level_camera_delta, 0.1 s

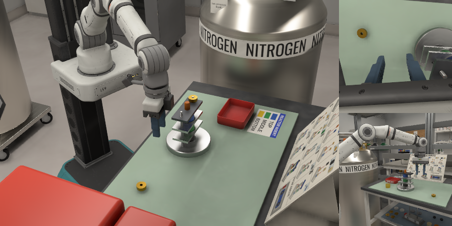R -67 733 980, 0 100 0, 29 0 96, 40. Base. Camera 900, -3 57 82, 100 5 0

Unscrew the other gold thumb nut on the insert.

R512488517501518500501 B500500500
